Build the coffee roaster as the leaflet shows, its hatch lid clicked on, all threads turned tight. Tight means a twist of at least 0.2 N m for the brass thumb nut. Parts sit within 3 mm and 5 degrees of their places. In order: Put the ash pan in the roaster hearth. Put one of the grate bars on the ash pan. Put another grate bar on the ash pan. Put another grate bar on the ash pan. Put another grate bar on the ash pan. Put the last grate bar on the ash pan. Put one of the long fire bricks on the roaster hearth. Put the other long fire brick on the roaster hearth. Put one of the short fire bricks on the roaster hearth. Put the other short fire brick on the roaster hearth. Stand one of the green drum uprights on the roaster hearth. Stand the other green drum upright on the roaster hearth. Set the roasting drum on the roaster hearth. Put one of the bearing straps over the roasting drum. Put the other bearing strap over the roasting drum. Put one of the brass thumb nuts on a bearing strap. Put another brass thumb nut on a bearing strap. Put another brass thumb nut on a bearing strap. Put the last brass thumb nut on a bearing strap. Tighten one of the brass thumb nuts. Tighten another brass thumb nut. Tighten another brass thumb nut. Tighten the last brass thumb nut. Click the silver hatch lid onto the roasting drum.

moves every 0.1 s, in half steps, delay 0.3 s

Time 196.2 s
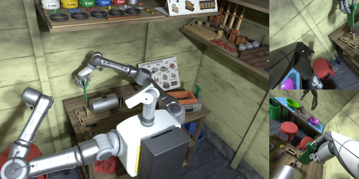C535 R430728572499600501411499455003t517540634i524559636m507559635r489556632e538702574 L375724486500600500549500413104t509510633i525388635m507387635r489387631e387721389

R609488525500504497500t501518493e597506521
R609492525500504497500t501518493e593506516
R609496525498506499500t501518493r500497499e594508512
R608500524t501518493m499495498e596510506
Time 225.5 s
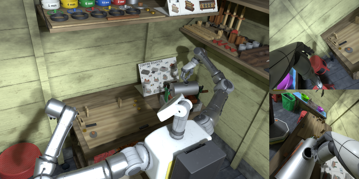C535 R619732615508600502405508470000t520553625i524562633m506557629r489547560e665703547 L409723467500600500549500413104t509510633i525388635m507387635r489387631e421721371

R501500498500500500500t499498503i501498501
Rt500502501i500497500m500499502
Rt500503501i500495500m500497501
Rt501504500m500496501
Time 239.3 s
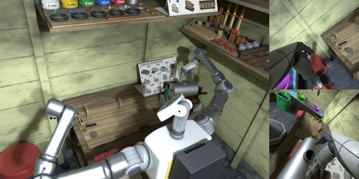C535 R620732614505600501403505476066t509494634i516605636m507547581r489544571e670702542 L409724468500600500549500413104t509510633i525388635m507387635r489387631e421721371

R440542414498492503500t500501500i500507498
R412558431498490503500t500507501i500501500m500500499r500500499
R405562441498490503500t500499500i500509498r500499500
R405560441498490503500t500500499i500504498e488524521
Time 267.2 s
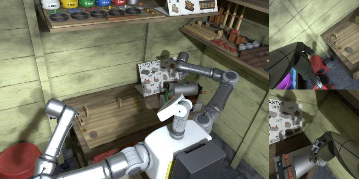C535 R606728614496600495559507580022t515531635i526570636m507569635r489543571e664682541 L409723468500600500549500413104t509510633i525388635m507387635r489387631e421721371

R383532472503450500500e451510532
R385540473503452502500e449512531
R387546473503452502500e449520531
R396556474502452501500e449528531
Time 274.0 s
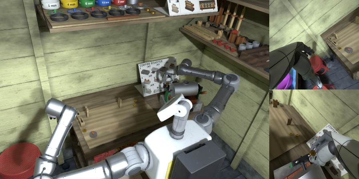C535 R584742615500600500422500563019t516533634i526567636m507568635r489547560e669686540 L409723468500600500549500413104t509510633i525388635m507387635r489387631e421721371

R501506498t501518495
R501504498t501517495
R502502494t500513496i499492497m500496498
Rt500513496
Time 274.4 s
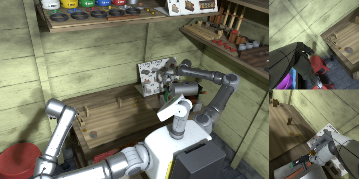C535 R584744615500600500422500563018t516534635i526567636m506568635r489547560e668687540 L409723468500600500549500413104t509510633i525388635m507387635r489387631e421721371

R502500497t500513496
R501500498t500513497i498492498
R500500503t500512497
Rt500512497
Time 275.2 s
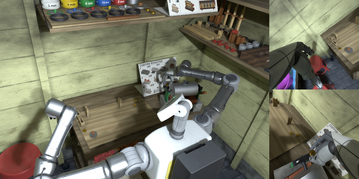C535 R584745615500600500422500563018t516533635i526568636m506568635r489547560e668687540 L409723468500600500549500413104t509510633i525388635m507387635r489387631e421721371

Rt499513496
Rt499513496
Rt499513496
Rt499513497
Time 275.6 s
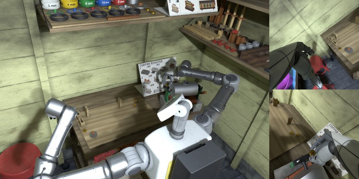C535 R584745615500600500422500563018t516534635i526568636m506568635r489547560e669687540 L409723468500600500549500413104t509510633i525388635m507387635r489387631e421721371

R500498497t499513497
Rt499512497
Rt499513496
Rt499513496
Rt499513496
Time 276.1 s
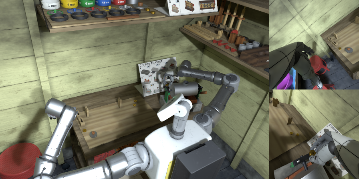C535 R583745615500600500422500563018t516533635i526568636m506568635r489547560e669687540 L409723468500600500549500413104t509510633i525388635m507387635r489387631e421721371

Rt499512497
R501500498t498512497
R501504498t498511497m501497499
R501506498500506500500t498512497i499492498
R502506497500516500500t498512496
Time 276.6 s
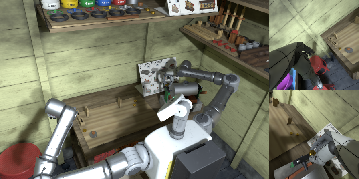C535 R583745615500600500422500563018t516533635i526568636m506568635r489547560e669687540 L409723468500600500549500413104t509510633i525388635m507387635r489387631e421721371

R502502497500544500500t498511497
R502502497500574500500t498512497m500496499
R500502497500594500500t498513496i498491497m500495498
R500502497500604500500t499515496e458500532
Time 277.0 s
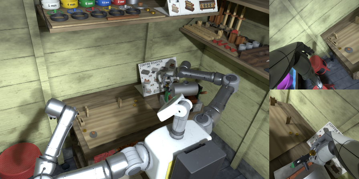C535 R583746615500600500426500567018t516533635i527567636m507569635r489547560e669687540 L409723468500600500549500413104t509510633i525388635m507387635r489387631e421721371

R500502497500608500500t498514496m499494498
R501502498501610498500t498514495
R501500498501580498500t498514495
R501500498500536497500t499514496m500496499e462496520
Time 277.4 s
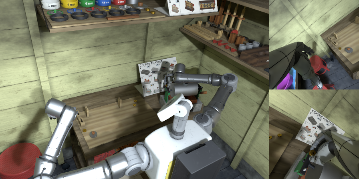C535 R584746615499600499492500600018t516534635i527567636m507568635r489547560e662688545 L409723468500600500549500413104t509510633i525388635m507387635r489387631e421721371

R503500500500510497500t499515496
Rt499515496
Rt498512497i498493498m500497499
Rt499506498i499496499m500498499
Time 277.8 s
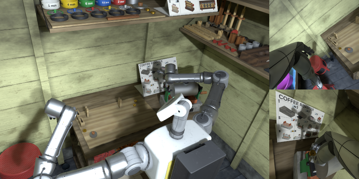C535 R583746615500600500538500593018t516533634i527567636m506568635r489547560e654687549 L409724468500600500549500413104t509510633i525388635m507387635r489387631e421721371

Rt500500499i501500500m500499500
Rt500499500i500501500m500501500
hold
Rt500499500i499501500m500502500
Ri500502500m500502500
Rt499496500i500506500m500506500r500499501
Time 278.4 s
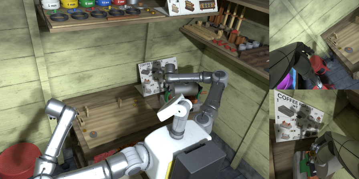C535 R583746615500600500538500593021t515531635i527568636m506569635r489547560e654687550 L409723468500600500549500413104t509510633i525388635m507387635r489387631e421721371

Rt499493500i499510499m500508500r500498505
Rt499494500i499507500m500506500r500499506
Rt500497500i499503500r500499506
Rr500499506
hold
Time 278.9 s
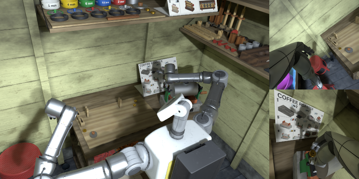C535 R583746615500600500538500593036t514525634i526577635m506577635r489545564e654687550 L409723468500600500549500413104t509510633i525388635m507387635r489387631e421721371

R498482499r500499503
R494458498500498500500
R464464502500488500500
R421496508500476500500r500500501
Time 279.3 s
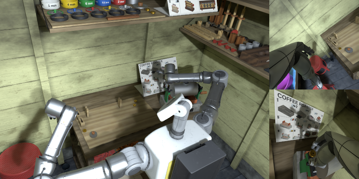C535 R583745615500600500538500593036t514525634i526577636m506577635r489544570e654687550 L409723468500600500549500413104t509510633i525388635m507387635r489387631e421721371

R393528513500468500500e429514536
R386542516500466500500e424520535
R389544513502466501500e424526532
R393546510502466501500e423532529
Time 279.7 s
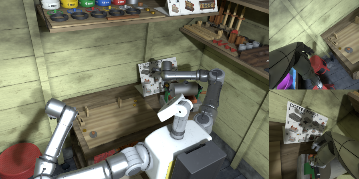C535 R571742616500600500526500596036t514525634i526577636m506577635r489544571e648686552 L409723467500600500549500413104t509510633i525388635m507387635r489387631e421721371

R397552511500468503500e423538527
R399564512500470503500e422546524
R409578512500472503500e427554520
R420588510503474502500e433560516
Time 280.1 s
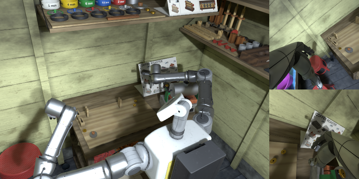C535 R547752620501600499501501600036t514525634i526577636m506577635r489544572e632691559 L409723468500600500549500413104t509510633i525388635m507387635r489387631e421721371

R439596506503480502500e443564512
R461600504500486503500e457562506
R477588501500492503500
R490568500
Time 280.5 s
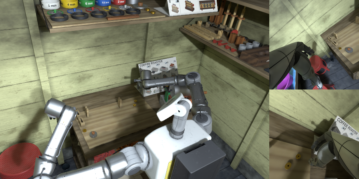C535 R526773622501600500480501598036t514525634i526577636m506577635r489544572e614704564 L409724468500600500549500413104t509510633i525388635m507387635r489387631e421721371

R500542500
R503518500
R503502500
hold
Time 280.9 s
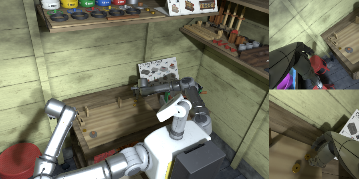C535 R523788623501600500476501597036t514525634i526577636m506577635r489544572e609714564 L409723468500600500549500413104t509510633i525388635m507387635r489387631e421721371

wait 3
R504498501
hold
hold
R503500500
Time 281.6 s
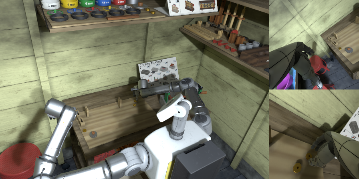C535 R523788623500600500476500597036t514525634i526577636m506577635r489544572e610714564 L409724468500600500549500413104t509510633i525388635m507387635r489387631e421721371

R503512500502498501500t500498500i500502500m500502500
R503524500
R503532500
R503530500
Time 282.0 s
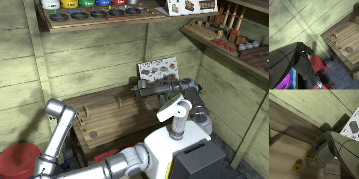C535 R523789623500600500476500597036t514525634i526577636m506577635r489544572e610714564 L409723468500600500549500413104t509510633i525388635m507387635r489387631e421721371

R502524497
R502516497
R503506500
hold
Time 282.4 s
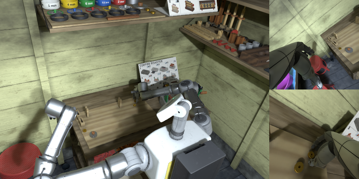C535 R523796623500600500476500597040t514523634i526579636m506579635r489544572e609719564 L409723468500600500549500413104t509510633i525388635m507387635r489387631e421721371

R503498500
hold
Rt501503500i500497500m500498500
Rt501506500i500494500m500495500
Rt501506500i500494500
Rt501505500i500494500m500495500
Rt501505500i500494500m500495500
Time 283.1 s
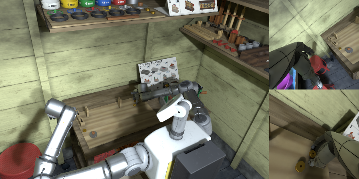C535 R523797623500600501476499597037t514524634i526577636m506578635r489544572e609720564 L409724468500600500549500413104t509510633i525388635m507387635r489387631e421721371

Rt501504500i500494500m500495500
Rt501504500i500494500m500495500
Rt500499500i500498500m500495500
Rm500495500
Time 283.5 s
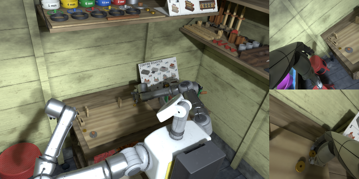C535 R523797623500600501476499597025t515530634i526571636m506572635r489544572e609720564 L409723468500600500549500413104t509510633i525388635m507387635r489387631e421721371

Rt500503499i499496499m501500500
Rt501509498i499494499m500500499r500500499
Rt501513497i499494498m500499498r500500497
R503494500t501511497m500497498
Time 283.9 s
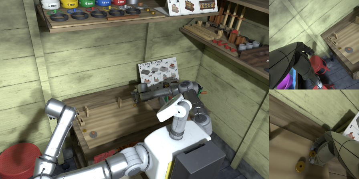C535 R523797623500600501476499597021t515529635i526567636m506567636r489544572e609720564 L409723468500600500549500413104t509510633i525388635m507387635r489387631e421721371

R504472498t501510498i499494498r500500497
R507444497500498500500t501509498i499493498r500500497e506464502
R515416493500494500500t501509498r500500497e522444500 Le498496503
R530398489500490500500e538434497
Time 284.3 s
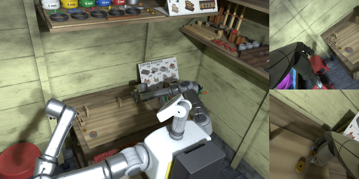C535 R523796623500600500476500597019t516532634i526567636m507568635r489544569e610719564 L409724468500600500549500413104t509510633i525388635m507387635r489387631e421721371

R547396484498486499500t501510497m500496499r500500497
R563400480497480500500t501512497i498492498
R575412477497474500500t501512497m500495499r500501497
R584420473498470499500t501512497r500501497
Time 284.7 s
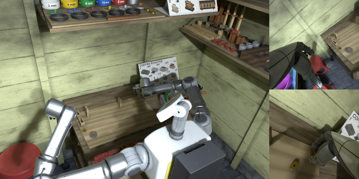C535 R526781622500600501472499596019t516532634i526567636m507568635r490544566e615709564 L409724468500600500549500413104t509510633i525388635m507387635r489387631e420721371

R592430469498468499500t501512497
R598438468498466499500t501512497r500501498
R601444468498464499500e596462450
R603448467497464500500e591464444
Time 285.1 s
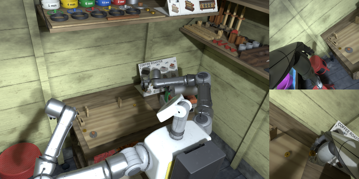C535 R541761617500600501455499589018t516532634i526567636m507567635r489545562e635697559 L409723468500600500549500413104t509510633i525388635m507387635r489387631e420721371

R603448467497464500500t501512497r499501499
R603450467498464499500
R598456468498466499500
R587468470497470500500
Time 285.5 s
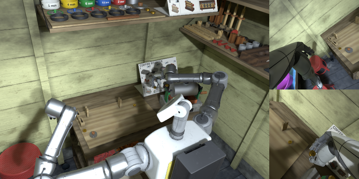C535 R565748609500600501431499572018t516532634i526567636m507567635r489546560e662687545 L409723468500600500549500413104t509510633i525388635m507387635r489387631e420721371

R561492479497478500500
R537514489498486499500
R518516495
hold
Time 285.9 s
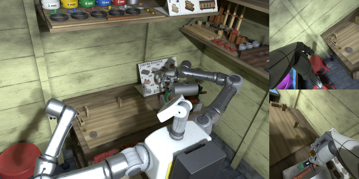C535 R584740603499600501416499554018t516532634i526567636m507567635r488546560e675686534 L409723468500600500549500413104t509510633i525388635m507387635r489387631e420721371

hold
hold
hold
hold
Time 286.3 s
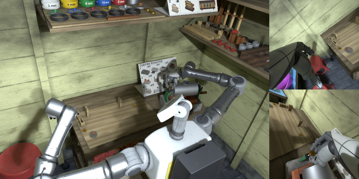C535 R587742602500600500414500551018t516532634i526567636m507567635r488546560e676686533 L409723468500600500549500413104t509510633i525388635m507387635r489387631e420721371

R500498497
hold
R500498497
hold
hold
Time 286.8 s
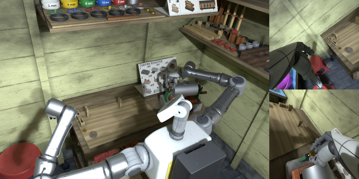C535 R587742602500600500414500551018t516532634i526567636m507567635r488546560e676686533 L409723468500600500549500413104t509510633i525388635m507387635r489387631e420721371

R500504500t502514496i498491497m499495497
R498508499t502516495i498490496m499494497
R499508502t502516495
R500506500t502516496
R502504497t502516496
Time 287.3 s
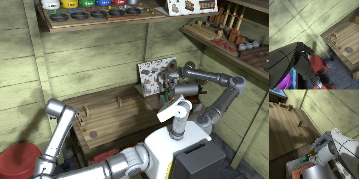C535 R586743602500600500414500551018t516532634i526566636m507567635r488546560e675686533 L409723468500600500549500413104t509510633i525388635m507387635r489387631e420721371

R503504495
R503504495
R502506497t502516495
R503506500t502516495
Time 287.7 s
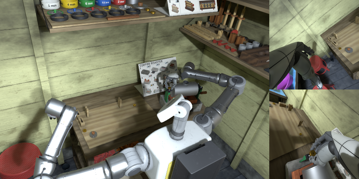C535 R586744602500600500414500551018t516533634i526566635m506567634r488546560e675686533 L409723468500600500549500413104t509510633i525388635m507387635r489387631e420721371

R502506501t502516495
R502508501t502516495i498490497
R502508497t502516495
Rt501516496
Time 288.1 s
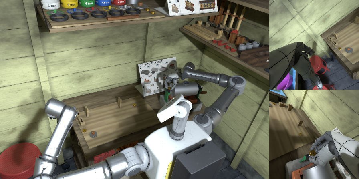C535 R586744602500600500414500551017t516533634i526566635m506567634r488546560e675687533 L409723468500600500549500413104t509510633i525388635m507387635r489387631e420721371

Rt501516496
Rt501515496
Rt501516495
R504506498t501516495
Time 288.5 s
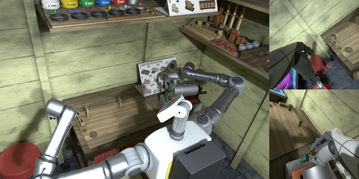C535 R586744602500600500414500551017t516533634i526566635m506567634r488546560e675687533 L409723468500600500549500413104t509510633i525388635m507387635r489387631e420721371

R504500498t501516495
R504492498t501515496
Rt501515496
R501494498t501515496i498489497
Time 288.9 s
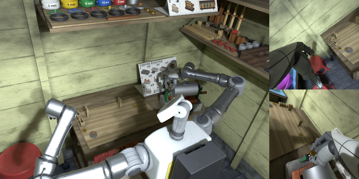C535 R586744602500600500414500551017t516533634i526566636m506567634r488546560e675687533 L409723468500600500549500413104t509510633i525388635m507387635r489387631e420721371

Rt501516495
Rt501516495
Rt501516495
R501502498t501516495
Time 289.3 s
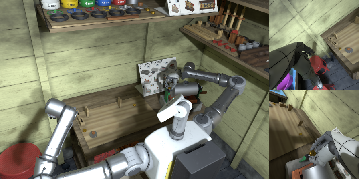C535 R586743602500600500414500551018t516533634i526566636m506567634r488546560e675686533 L409723468500600500549500413104t509510633i525388635m507387635r489387631e420721371

R501504498t501516495
R500504500t501516495
R500504500t501516496
R502504497t501516496
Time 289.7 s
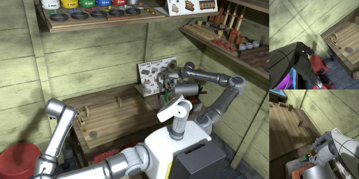C535 R586744602500600500414500551017t516533634i526566636m506567634r488546560e675687533 L409723468500600500549500413104t509510633i525388635m507387635r489387631e420721371

R503506495t501516496
R503506495t501516495
Rt500516495
R502506501t500516495
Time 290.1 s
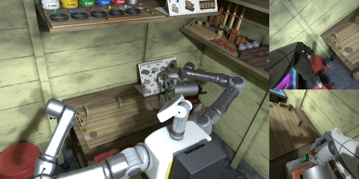C535 R586744602500600500414500551017t516533634i526566636m506567634r488546560e675687533 L409723468500600500549500413104t509510633i525388635m507387635r489387631e420721371

R500508503t500516495m500495498
Rt500515496
R502508497t500516496
Rt500516496
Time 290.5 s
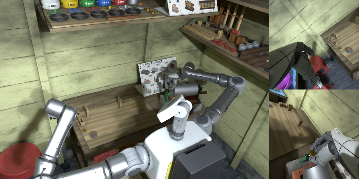C535 R586744603500600500414500551017t516533634i526566636m506567634r488546560e675687534 L409723467500600500549500413104t509510633i525388635m507387635r489387631e420721371

R504508498t500516496
Rt500516496
Rt500516495
Rt500516495
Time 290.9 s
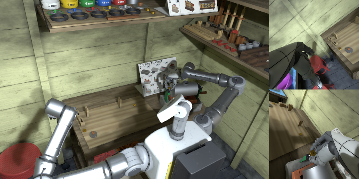C535 R586744602500600500414500551017t516533634i526566636m506567634r488546560e675687534 L409723468500600500549500413104t509510633i525388635m507387635r489387631e420721371

R504500498t500516495
R504494498t500515496
R501494498t500515496
R501494498t500515495
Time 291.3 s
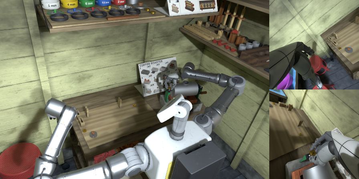C535 R586744602500600500414500551017t516533634i526566636m506567635r488546560e675687533 L409723468500600500549500413104t509510633i525388635m507387635r489387631e420721371

Rt500516495
Rt500516495
Rt500516496m501495499
R501500498t499516496
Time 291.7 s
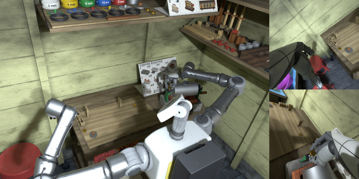C535 R586743602500600500414500551017t516533634i526566636m506567635r488546560e675687533 L409723468500600500549500413104t509510633i525388635m507387635r489387631e420721371

R501502498t499516495
R500504500t499516495
R500504500t499516495
R502504497t499516495
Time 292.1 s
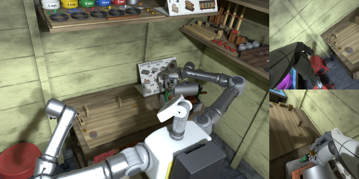C535 R586744602500600500414500551018t516533635i526566636m507567635r488546560e675687533 L409723468500600500549500413104t509510633i525388635m507387635r489387631e420721371

R505504493t500516495
R503504495t500516495
Rt499516495
R500498500t499515495
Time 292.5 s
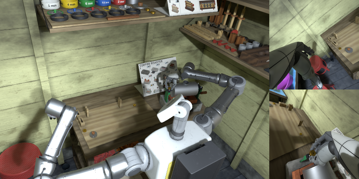C535 R586745602500600500414500551018t516533634i526566636m507567635r488546560e675687533 L409723468500600500549500413104t509510633i525388635m507387635r489387631e420721371

R499498504t499515495
R500500503t500516495
R501502498t500516496
Rt500516496
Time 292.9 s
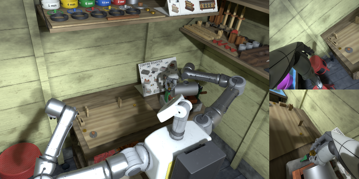C535 R586745602500600500414500551018t516533634i526566636m507567635r488546560e675687533 L409723468500600500549500413104t509510633i525388635m507387635r489387631e420721371

Rt500516496
Rt500516495
Rt500516495
Rt500516495
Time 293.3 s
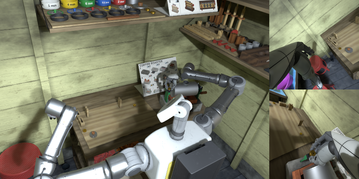C535 R586745602500600500414500551018t516532635i526566636m507567635r488546560e675687534 L409723468500600500549500413104t509510633i525388635m507387635r489387631e420721371

R501502498t500515496i498491497
R501504498t500515496
R503506500500506500500t500514496
R503506500500516500500t500514496
